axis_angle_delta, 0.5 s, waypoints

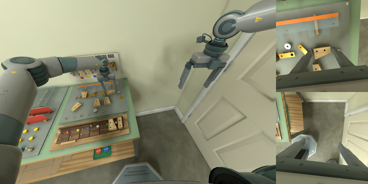R 474 -322 277, 0 0 -100, 0 -100 0, 128. L 725 190 40, 1 -1 -100, 15 -99 1, 82. Base. Camera 136 -7 598, 70 -5 -72, -7 -100 0

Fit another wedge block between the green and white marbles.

right position: 0.0 0.0 0.0; rotation: -0.83 -0.56 -0.01 0.1
left position: -0.1 -0.1 -1.4; rotation: 0.99 0.10 -0.03 0.5
base: 0.0 0.0 0.0
